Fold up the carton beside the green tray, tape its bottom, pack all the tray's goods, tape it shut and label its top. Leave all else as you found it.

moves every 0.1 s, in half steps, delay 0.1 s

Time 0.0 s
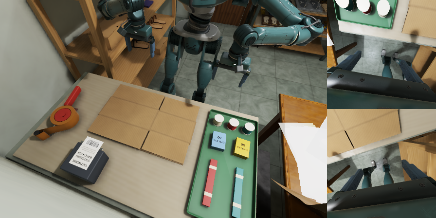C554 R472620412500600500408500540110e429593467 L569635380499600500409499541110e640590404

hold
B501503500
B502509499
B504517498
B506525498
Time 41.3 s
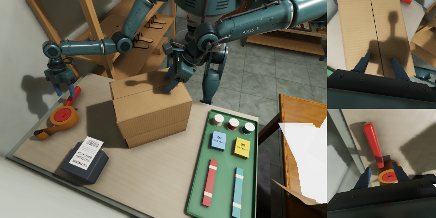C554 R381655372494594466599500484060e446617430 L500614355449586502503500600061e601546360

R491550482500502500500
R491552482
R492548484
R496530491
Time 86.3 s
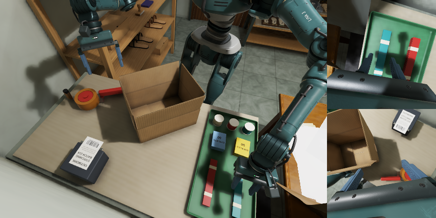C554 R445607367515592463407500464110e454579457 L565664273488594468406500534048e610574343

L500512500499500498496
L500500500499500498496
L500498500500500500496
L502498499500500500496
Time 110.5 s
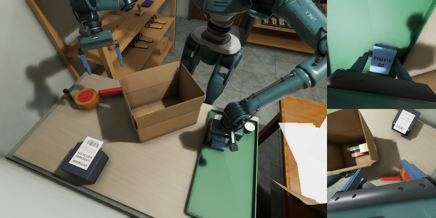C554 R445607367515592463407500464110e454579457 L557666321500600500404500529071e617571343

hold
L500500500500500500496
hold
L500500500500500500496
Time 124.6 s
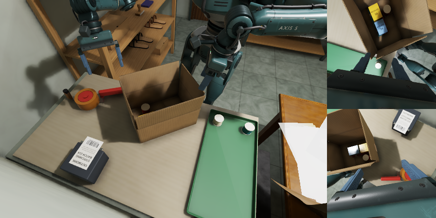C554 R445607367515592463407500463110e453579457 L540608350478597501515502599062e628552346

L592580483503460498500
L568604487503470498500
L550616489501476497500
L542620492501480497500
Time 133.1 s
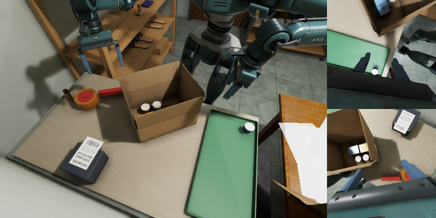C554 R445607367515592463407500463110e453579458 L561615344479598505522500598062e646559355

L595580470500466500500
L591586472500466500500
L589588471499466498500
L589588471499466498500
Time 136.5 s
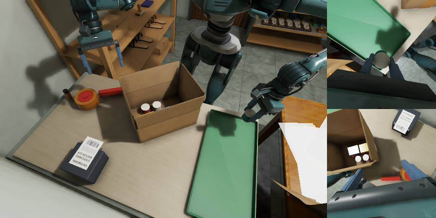C554 R445607367515592463407500464110e453579458 L580636340480598501499499600041e659562366

L414406537502536499500
L415408538502536499500e440484448
Re499496503 L412412538503538498500e427472442
L408418538504538500500e411464443
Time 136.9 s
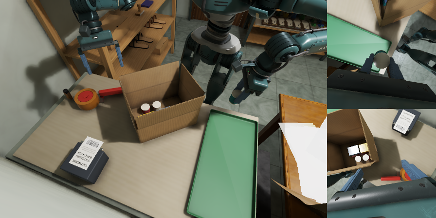C554 R445606367515592463407500463110e453578458 L562616348482598507526497596041e646559355

L400430541503540501500e400466445
L393442545502546499500e384466449
L388460548503550498500e369468456
L384474549504554500500e365472468
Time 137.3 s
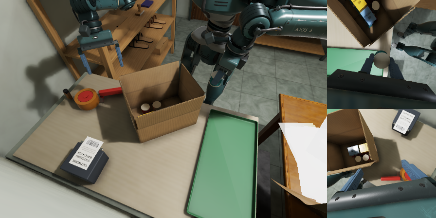C554 R445607367515592463407500464110e453579458 L540604357488598515556495583041e622552344

L381484548504554500500
L380492549503552501500
L381500551503552501500
L387512547503552501500e364502519
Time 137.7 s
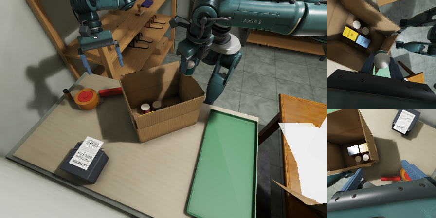C554 R445607367515592463407500464110e453579458 L515602368496598521583492554041e592549342

L416552535502538499500
L448594519500522500500
L478622507
L494632499e488558500
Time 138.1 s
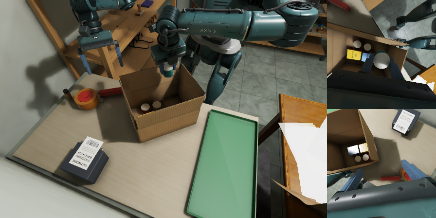C554 R445607367515592463407500464110e453578458 L502618373501597523593491537041e575557346

L502634496
L503632498
L503632498
L502626499e484562515
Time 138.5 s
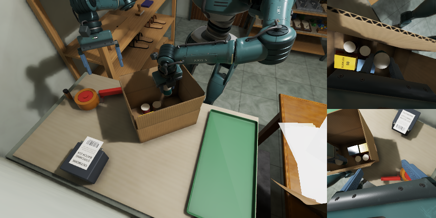C554 R445607367515592463407500464110e453579458 L502646373500597523592491537041e573571347

L502600499
L500566500498500501510
L500532500498500501508
hold
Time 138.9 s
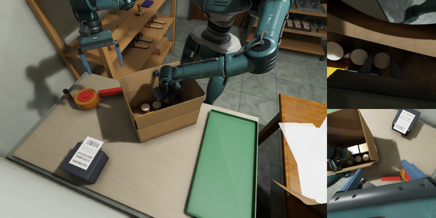C554 R445607367515592463407500463110e453578458 L502662373500597522592491537049e571579350

hold
hold
L501500497
hold
L500500500
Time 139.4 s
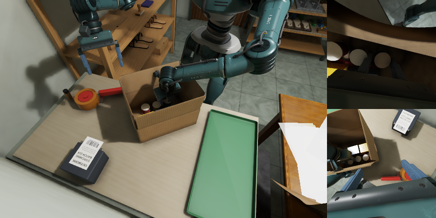C554 R445607367515592463407500464110e453578458 L502662373500598522592492537049e571579350

hold
L500490500
L500444500
L500392500e512442482
L498364501e512424482
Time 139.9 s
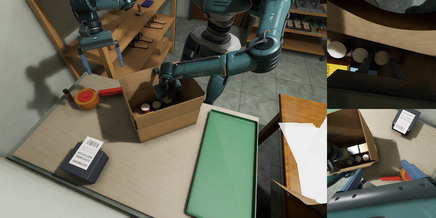C554 R445607367515592463407500463110e453578458 L502650373500598522592492537049e573573347

L498362501e511430488
L498364501502500499500e513436491
L502368503502498499460e509436496
L513378506500490500460e523440495
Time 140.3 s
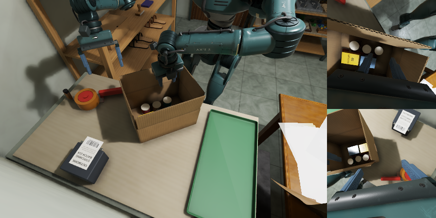C554 R445607367515592463407500463110e453578458 L502621373500598522592492538044e576558345

R505500497 L525398510500476500460e538448492
R532504477 L545442518499450503465e567466485
R563512457 L564484525497424507500e587478484
R577514446 L576506529497412507500e594486487
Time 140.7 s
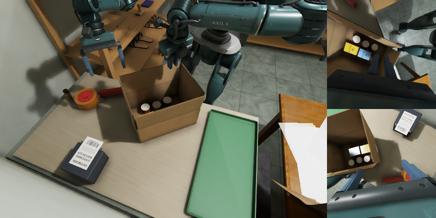C554 R451608363515592463407500464110e456579454 L511608377490598518574495567008e589550343

R578512447 L579508530497410507500e588488493
R576514448 L580510532497410507500e578490499
R571514452500498500500 L575510528497416507500e562494503
R546508468 L550506518499446503500e539496501
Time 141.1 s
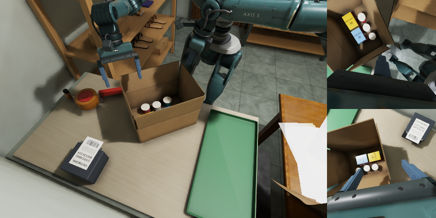C554 R467611352515592463407500463110e463580445 L528610383476597504520500598000e606548342

hold
hold
hold
R504538500 L502530499500500500500
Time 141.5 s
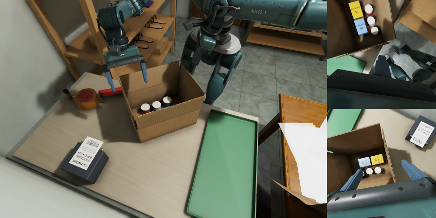C554 R469611350515592463407500463110e465579444 L530610383476597503511500599000e607547342

R506570498 L503560498
R504560500 L502574496
R503520501 L497566495
R520496509504500502500 L482534490501500509500
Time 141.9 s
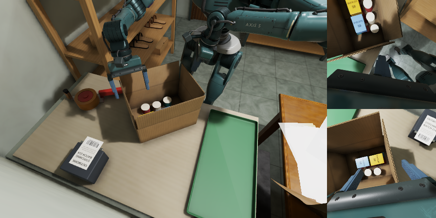C554 R470621350515592463407500463110e466585444 L530623383476597503511500599000e606554341

R537492517509500503500 L464500485502500518500
R545496518512500504500 L454492480501500521500e504502500
R542504518512500504500 L454502480501500521500
R541510516512500504500 L454514480501500521500
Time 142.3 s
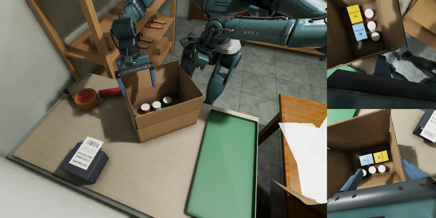C554 R478620354512594470407500463110e467585444 L522624379463593504511500599000e607556341

R541516516512500504500 L454522480502500522500
R541520516512500504500 L456532483501500523500
R540524514511500502500 L461540484501500521500
R538526514511500502500 L472540490500500512500
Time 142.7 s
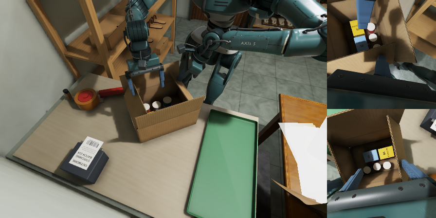C554 R486624357508597477407499464110e469586442 L513629376449586505511500599000e607563341

R535530513513498501500 L481538493
R531534511513498501500 L489536498
R524536508511500502500 L494532499502500499500
R522538508 L498524501
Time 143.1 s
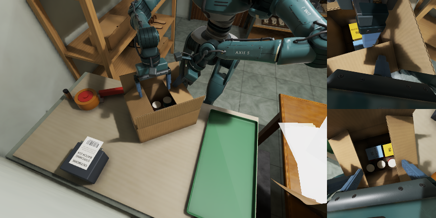C554 R491630359505599485407499463110e473588440 L510635374447585505511501599000e605567341

R516540506504500500500
R512540504 L508498502
R508538505 L517484501
R507530503 L528466499e531472499
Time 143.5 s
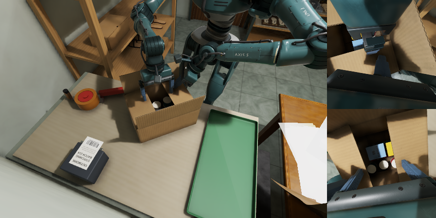C554 R494637360504599487407499463110e474591440 L511635374447585506511500599000e606566341

R504524502 L528456499
R503516501 L519470500
L507488500
R503508501
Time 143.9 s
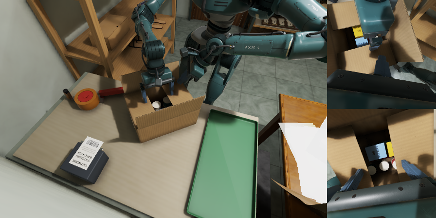C554 R494640360504599487407499463110e475592440 L515629374447585506511500599000e611562341

hold
L501494494
L507458470500496500500
L511420440500494500500
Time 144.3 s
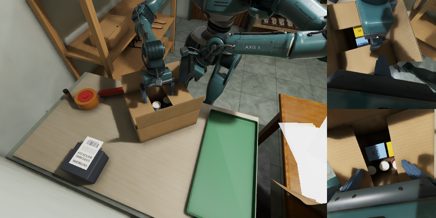C554 R494640360505599487407499463110e475592440 L516625372447585505510500600000e613561342

L515404421499492498500
L521416410501492497500
L523444395501490497500
L525476381501490497500e530494509
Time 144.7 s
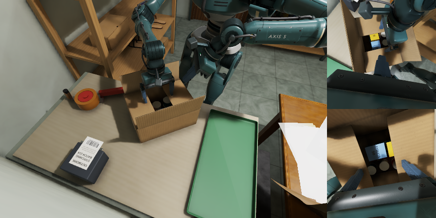C554 R494640360504599487407499463110e475592440 L520608353448586502504500600000e623555344

L526502378501488497500e523500506
L525522388501488497500
L516554430
L505574475
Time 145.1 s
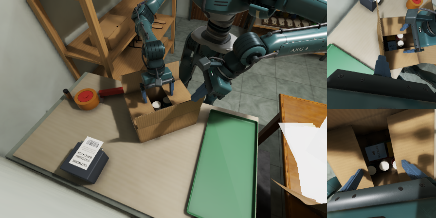C554 R494640360504599487407499463110e475592440 L524613331450587499497499600000e626557345

L493550514
L484508534
L480490546
L479496549
